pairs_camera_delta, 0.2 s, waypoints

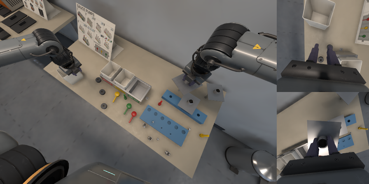R 256 -58 537, 13 25 96, 66 70 -27, 31. L -393 -131 675, -21 14 97, 66 -71 25, 30. Base. Head 19 69. Camera 784, 0 -36 -93

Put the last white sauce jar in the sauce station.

R: position x=+0 y=+0 z=-1 rotation rx=+0.0 ry=+0.1 rz=+0.0 grip=-9 | L: position x=-51 y=-5 z=+13 rotation rx=-3.5 ry=+4.0 rz=+0.6 | base forward=+0 left=+0 turn_left=+0.0 | head pan=-0.1 tilt=-0.1
